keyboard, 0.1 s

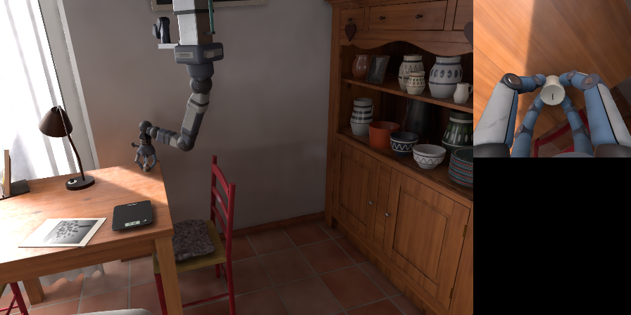R -577 759 1861, -16 98 8, 93 12 34, 33, tips 0 -24 147, 25 0 147, 0 25 147, -24 0 147. Base. Camera 788, -2 37 93, 100 6 0

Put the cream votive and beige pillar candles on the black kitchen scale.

> x17 thumb 0 5 -2 index -8 0 -3 middle 0 -6 -3 ring 6 0 -3
